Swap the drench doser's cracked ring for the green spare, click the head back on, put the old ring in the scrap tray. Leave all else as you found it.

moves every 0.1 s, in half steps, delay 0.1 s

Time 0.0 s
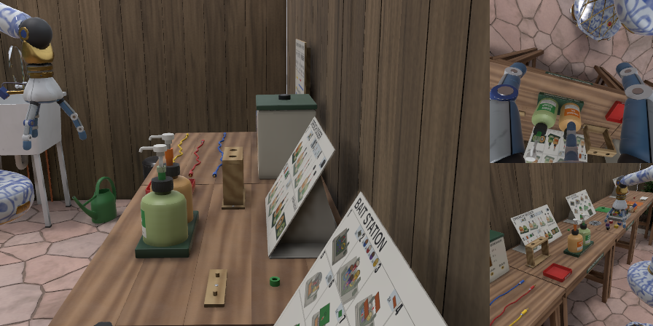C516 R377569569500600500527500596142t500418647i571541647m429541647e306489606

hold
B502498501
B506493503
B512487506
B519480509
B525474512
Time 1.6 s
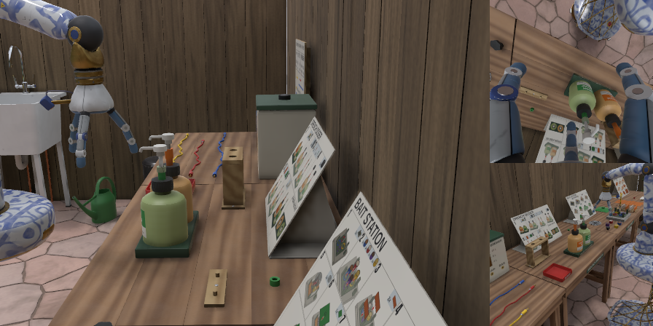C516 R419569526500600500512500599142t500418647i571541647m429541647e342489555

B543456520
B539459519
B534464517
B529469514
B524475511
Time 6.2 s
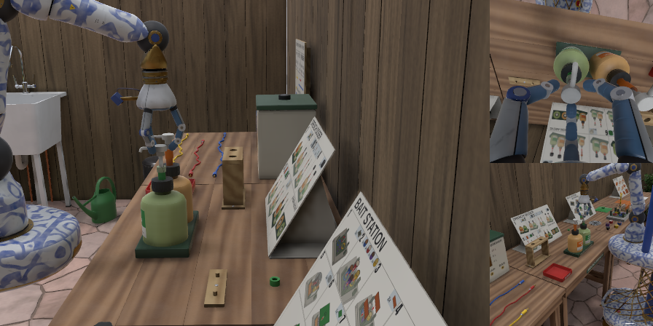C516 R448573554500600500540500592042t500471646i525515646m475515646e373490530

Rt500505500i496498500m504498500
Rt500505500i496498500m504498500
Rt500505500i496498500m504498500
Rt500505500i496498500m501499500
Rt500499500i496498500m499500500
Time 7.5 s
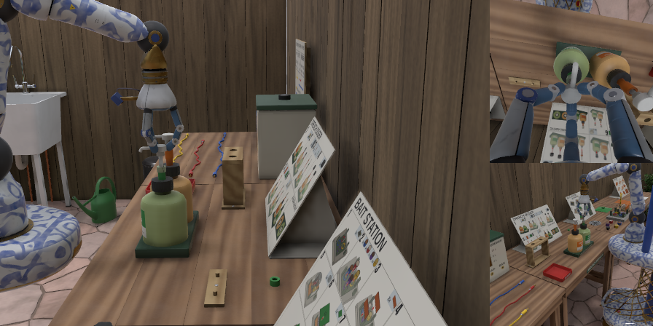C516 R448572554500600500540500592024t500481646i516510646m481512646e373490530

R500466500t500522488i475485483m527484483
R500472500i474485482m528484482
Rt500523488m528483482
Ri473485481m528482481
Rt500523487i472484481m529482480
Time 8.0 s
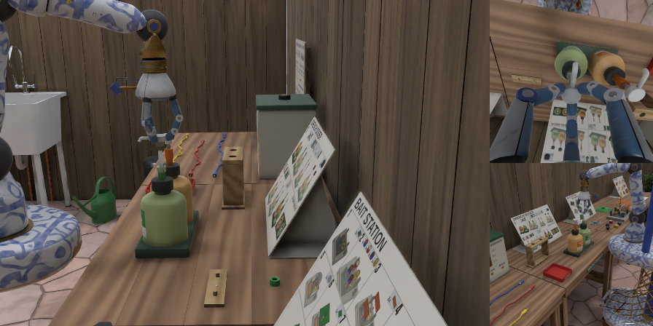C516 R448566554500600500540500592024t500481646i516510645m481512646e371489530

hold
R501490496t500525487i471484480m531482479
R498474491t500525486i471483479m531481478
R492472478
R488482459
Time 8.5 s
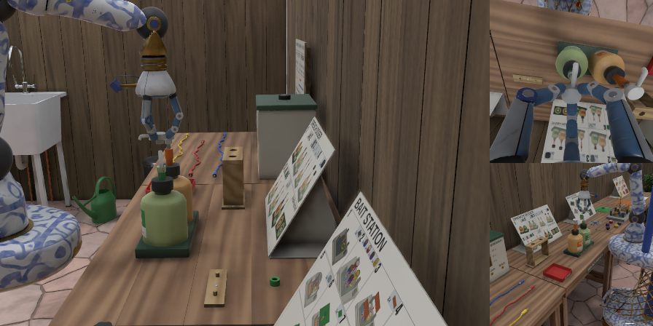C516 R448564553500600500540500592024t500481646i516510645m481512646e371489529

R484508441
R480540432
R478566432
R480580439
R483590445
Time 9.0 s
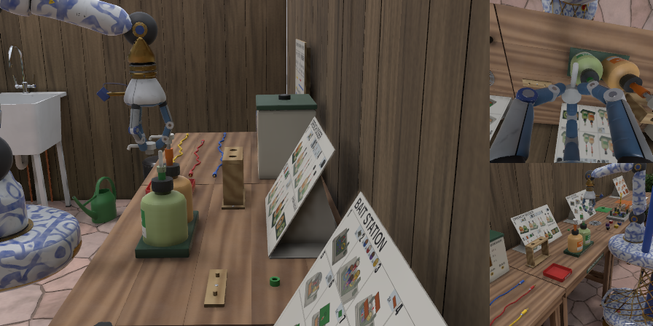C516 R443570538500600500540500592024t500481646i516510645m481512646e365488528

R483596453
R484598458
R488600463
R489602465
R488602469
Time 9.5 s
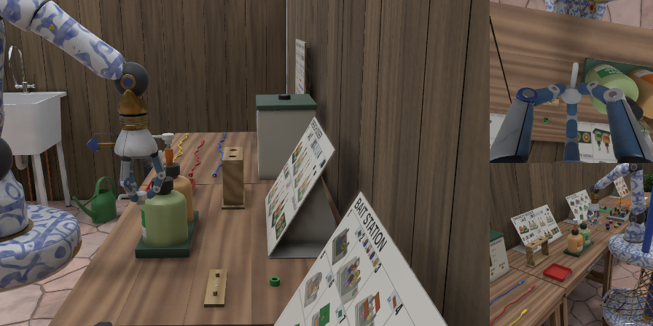C516 R439596525499600500540500592024t500481646i516510645m481512646e371489526

R489600473
R490602478i471484479
R493590484
R497568493
R500548498
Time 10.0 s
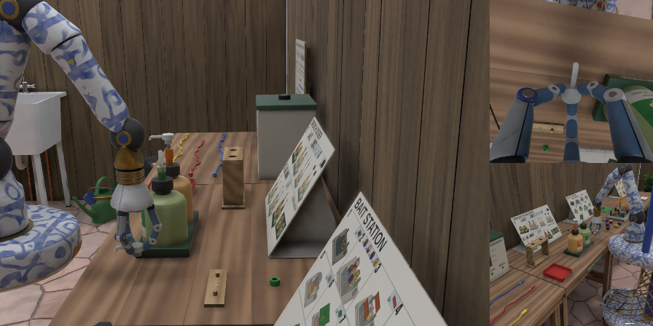C516 R437624518499600500540500592024t500481646i516510645m481512646e390495521

R500534500
R500520500
hold
R500500500
R500500500
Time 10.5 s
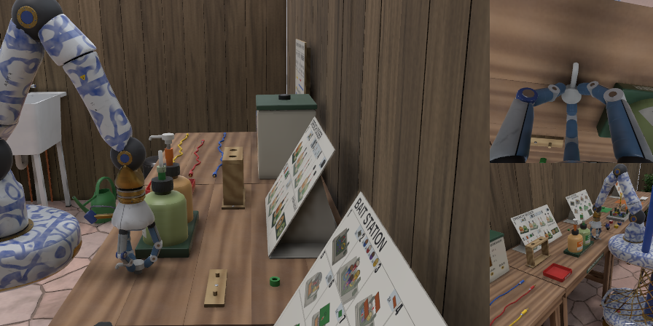C516 R437632518500600500540500592024t500481646i516510645m481512646e397499520

hold
Rt500513494i484491492m518490491
Rt500499500i499500500m501500500
Ri501500500m499500500
Rt500499500i501501500m499500500
Rt500499499i501501499m499500499
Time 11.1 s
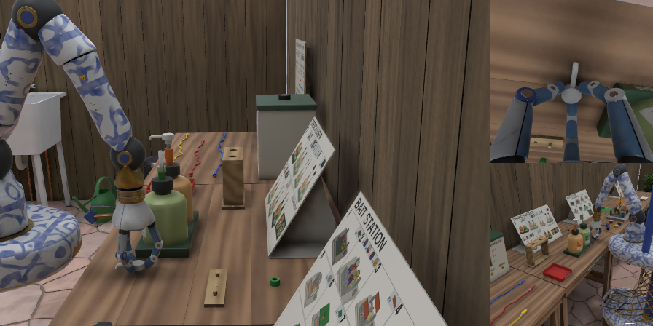C516 R437632518500600500540500592028t500479646i518511646m479513647e397499520

Rt500498499i501501499m498501499
Rt500493500i506503500m495503500
Rt500493501
Ri505502501m498501501
hold
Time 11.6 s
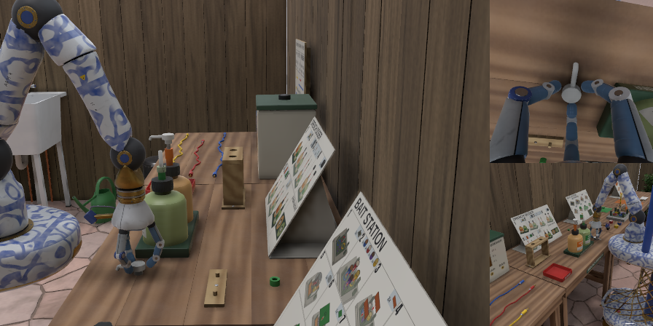C516 R437632518500600500540500592040t500472646i523514646m475516646e397499520

R500492500m500499500
R500476500
R500456502
R502436502
R504422509
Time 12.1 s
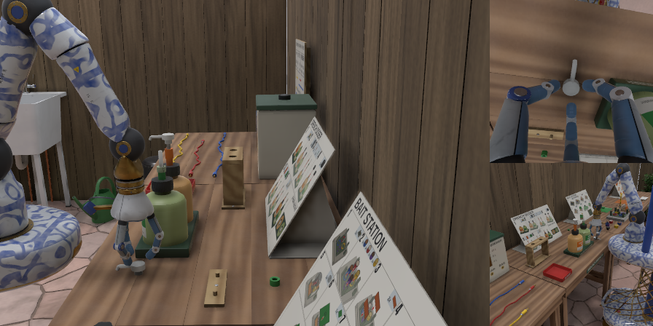C516 R437625518500600500540500592042t500471646i525514646m475515647e392496521

R506410518
R509404526
R512400529
R512402531
R513404535
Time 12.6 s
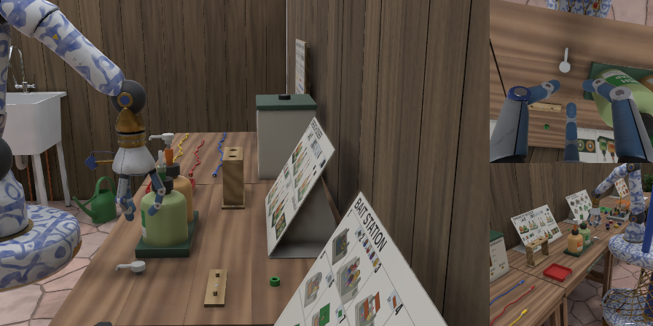C516 R439600524500600499540500592042t500471646i525514646m475515647e374490525

R514404540
R516408542
R517412547
R519414553
R520422559
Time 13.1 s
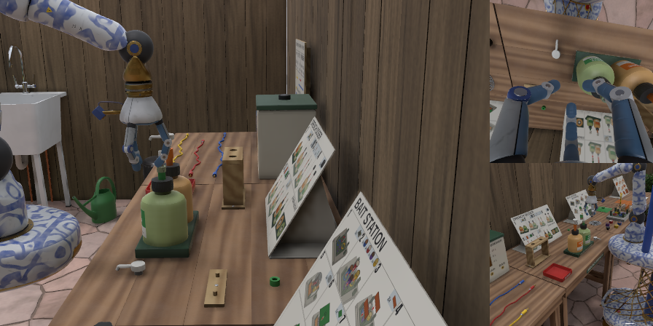C516 R442575536500600499540500592042t500471646i525514646m475515647e365488528

R521440566
R521464564
R520492559
R515514544
R509526526
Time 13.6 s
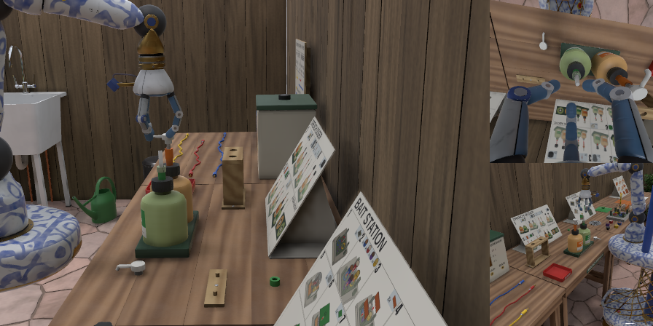C516 R447565552500600499540501592042t500471646i525514646m475515647e369489529

R502524511
R499514504
hold
hold
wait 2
R500522498t500503500i498499500m502499500
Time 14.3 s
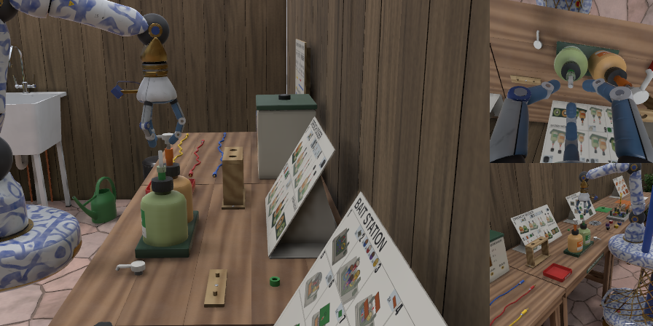C516 R448569554500600500540500592042t500471646i525514646m475515647e372490530

R503546497t500503499i496498499m504498499
R502562498t500511496i486492494m515491494
R498564500t500501500i498499500m502499500
R498552500t500508497i491494496m510494496
R500536500t500496502i506503503m494503503
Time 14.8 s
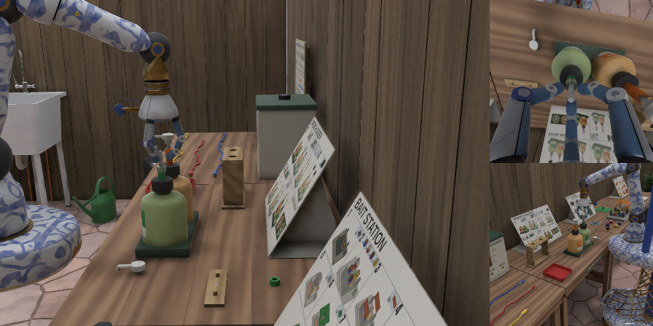C516 R448581554499600500540500592023t500479644i516509644m484509644e376490530

R500518500
Ri507504503m493504503
hold
hold
R500500500t500502500i498499500m503499500
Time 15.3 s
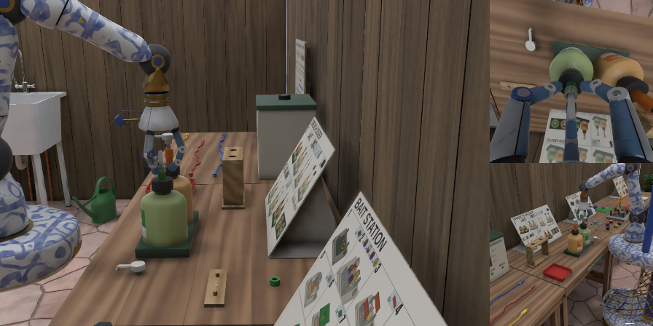C516 R448585554500600500540500592034t500475646i522512646m478513647e378491530

Rt500504500i496498500m504498500
Rt500504500i496498500m505497500
Rt500504500i496498500m504497500
Rt500504500i496498500m505497500
Rt500504500i496498500m505497500
Rt500504500i496498500m505497500
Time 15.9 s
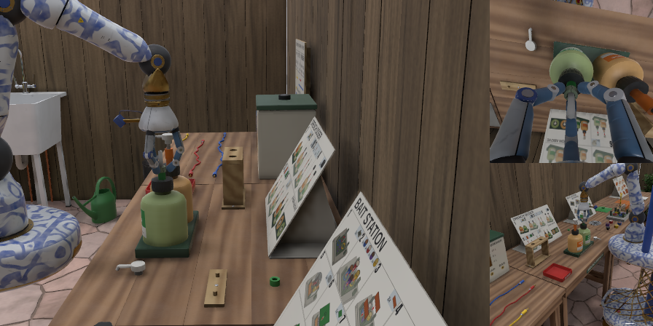C516 R448586554500600500540500592022t500481646i517510647m484509647e378491530

Rt500504500i496497500m501500500
Rt500503499i495497498m505497497
Rt500507496i490494494m511494493
R500498500
R500480500m510494495
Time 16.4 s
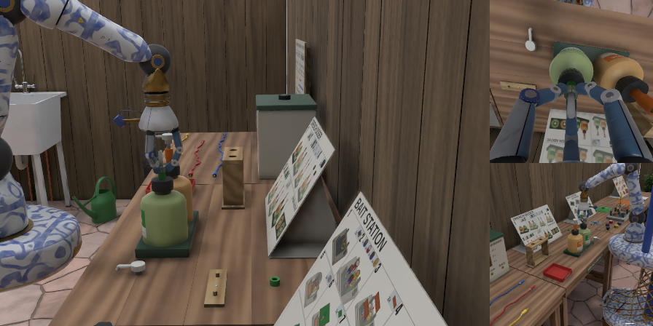C516 R448586554500600500540500592016t500483646i514508646m487508646e378491530

R500460500i492495496
R500448498m509494496
R500442498
R500436500
R501432504t500508497i490494495m510493494
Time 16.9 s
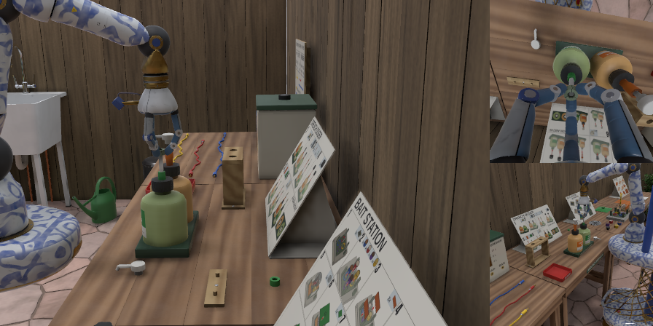C516 R448571554500600500540500592016t500483646i514508646m487508647e373490530

R500432518t500509496i489494494m511493493
R498438536t500510495i488493493m513492492
R495454562m512492493
R493470582
R491488598
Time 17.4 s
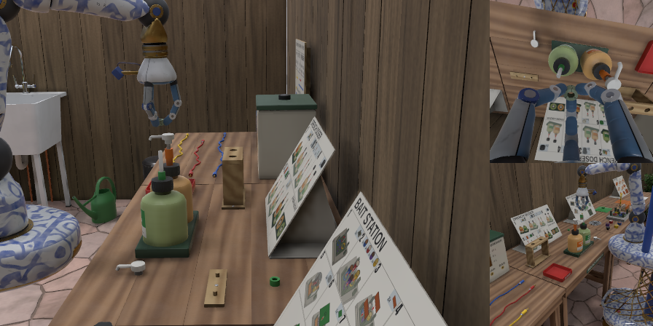C516 R447558563500600500540500592016t500483646i514508646m487507646e372490531

R489506608
R489522610
R489534608
R490542606
R490548602
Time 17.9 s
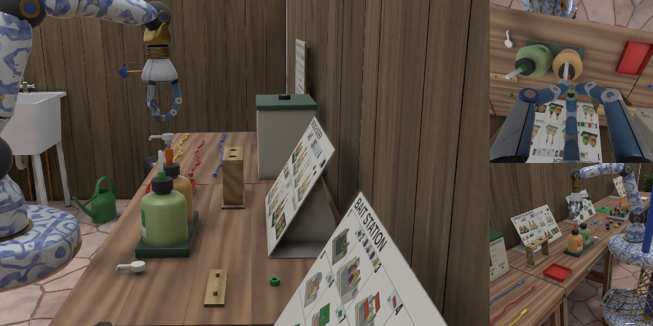C516 R445563595499600499540501591016t500483646i514508646m487507646e385494540

R489554598
R489558598
R490562596
R490564594502498498500
R491568590
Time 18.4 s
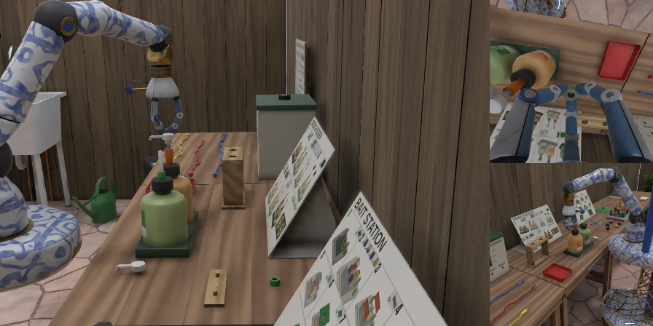C516 R442577618499600499540501591016t500483646i514508646m487507646e395502552

R491570588
R492574586
R492576584
R493578580m511491493
R493582580
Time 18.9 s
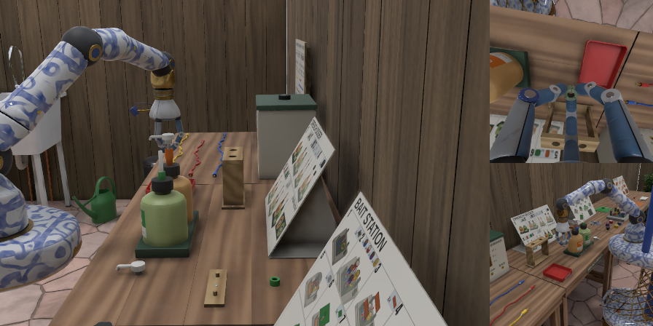C516 R440596641499600499540501592016t500483646i514508646m487507646e403516569

R494584574
R494588568
R495592554
R498594540
R500584520
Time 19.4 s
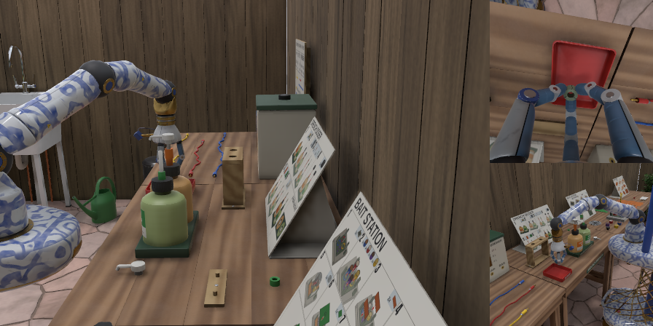C516 R438619659499600499540501592016t500483646i514508646m487507646e405537587

R501566506
R502546498
R502532498
R500516498
R500504498
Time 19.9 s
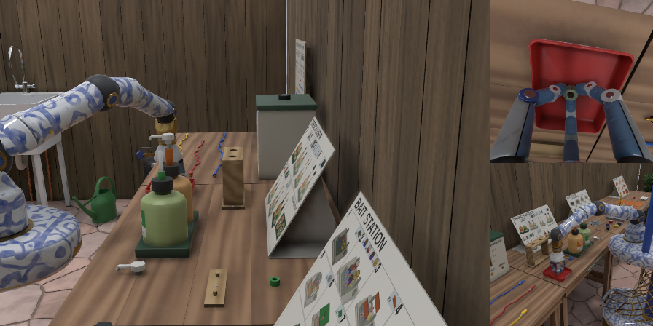C516 R438634661500600500540500592016t500483646i514508646m487507646e406547591

Rt500511495i489492494m511492494
hold
hold
hold
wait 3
Rt500506498i495496497m506496497
